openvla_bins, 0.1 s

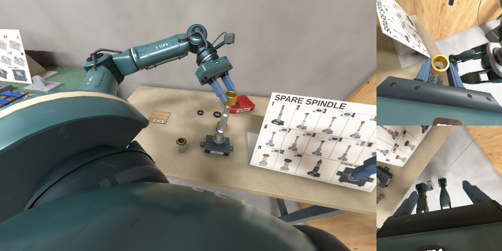R 365 119 205, 0 69 72, 69 52 -50, 110. L 131 -93 404, 51 86 2, -77 46 -44, 39. Base. Head 46 46. Camera 505, 0 -69 -72

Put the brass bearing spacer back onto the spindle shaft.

128 128 128 128 128 128 255 127 136 136 128 128 128 0 128 128 128 128 128
